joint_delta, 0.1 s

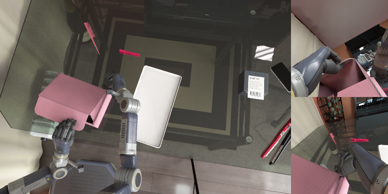R joints 32 34 -40 64 63 -46 13, 641 -129 815, 11 76 -64, 99 -14 0, 30, tips 14 27 124, 21 72 125, 4 71 126, -12 72 121, -27 74 110. L joints -61 -9 5 84 -143 -64 134, 408 -49 921, 97 -25 -2, -1 1 -100, 0, tips 15 -42 124, 20 -54 125, 4 -55 126, -12 -53 122, -28 -50 109. Torso joints 544. Base. Camera 282 -375 1919, 26 3 -96, 10 -99 -1

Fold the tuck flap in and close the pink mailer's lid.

R502492497511489503509508t501491500i500500500r500500500l500500500 L502514504481503501510500t504466482i500517492m500513495r500506498l500501499
